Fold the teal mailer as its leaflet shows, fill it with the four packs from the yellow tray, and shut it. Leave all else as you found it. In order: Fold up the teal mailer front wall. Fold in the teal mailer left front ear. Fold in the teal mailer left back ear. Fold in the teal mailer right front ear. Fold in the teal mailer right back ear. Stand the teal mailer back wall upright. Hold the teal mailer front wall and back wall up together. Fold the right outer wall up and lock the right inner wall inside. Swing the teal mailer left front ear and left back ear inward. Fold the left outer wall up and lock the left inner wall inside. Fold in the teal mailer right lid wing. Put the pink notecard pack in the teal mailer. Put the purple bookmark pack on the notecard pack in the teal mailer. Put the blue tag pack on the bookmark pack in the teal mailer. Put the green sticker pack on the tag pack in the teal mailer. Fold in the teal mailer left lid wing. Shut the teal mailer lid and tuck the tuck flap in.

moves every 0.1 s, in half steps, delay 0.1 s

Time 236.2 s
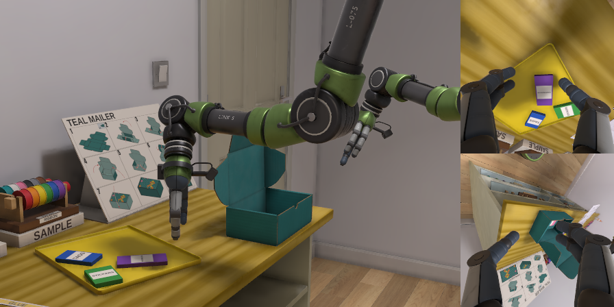C511 R584580646454573450508447416059t500461646i512538647m488538647e650535582 L471600547498600503507503400069t500544646i512458647m488456647e543533517

L451508480t500499500i500501500m500501500
L477502490t500495499i500504499m500504499
Lt500501500i500499500m500501500
Li500499500
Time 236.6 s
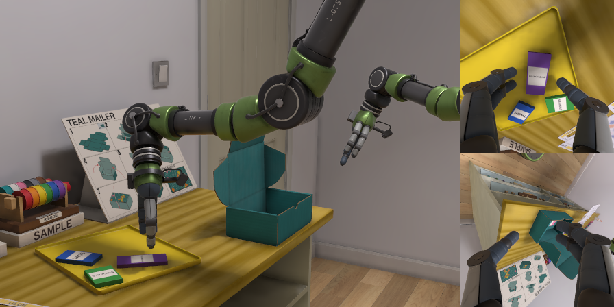C511 R584580646454573450508447416059t500461646i512538647m488538647e650535582 L459602542500600500520500402064t500540646i512460647m488459647e531528520

hold
Lt500501500
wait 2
L502498500
hold
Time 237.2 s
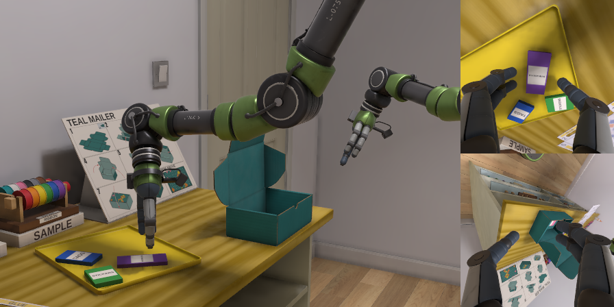C511 R584580646454573450508447416059t500461646i512538647m488538647e650535582 L459602542500600500521500402065t500542646i512460647m488459647e531528520

hold
L498508500
L492518499
L484532497
L480542497500502500500
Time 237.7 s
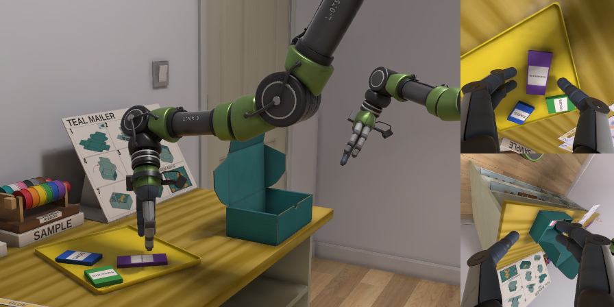C511 R584580646454573450508447416059t500461646i512538647m488538647e650535582 L458604542500600500521500402065t500542646i512460647m488459647e530527521

L485546495
L490544496
L496536497
L500524498
